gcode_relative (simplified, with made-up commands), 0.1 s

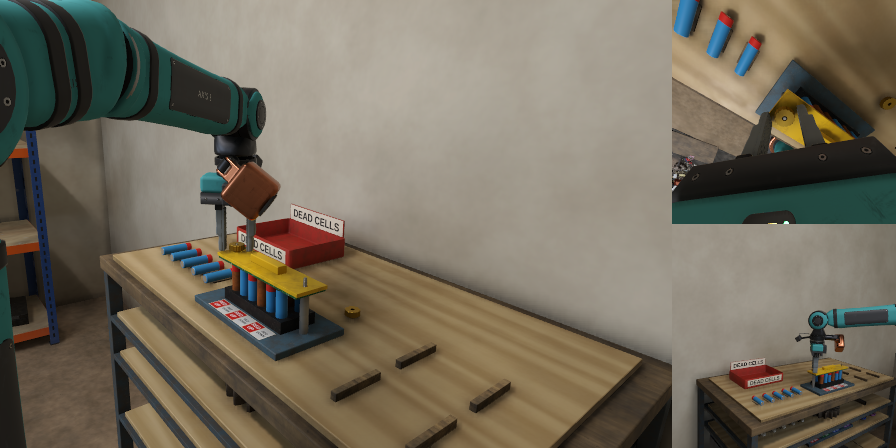R 602 7 114, 0 0 -100, 20 -98 0, 37. Base. Camera -169 -297 377, 95 16 -26, 18 -98 5

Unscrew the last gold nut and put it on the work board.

G91 G1 X0.0 Y0.0 Z0.0 A0.0 B0.0 C1.8 S36.6
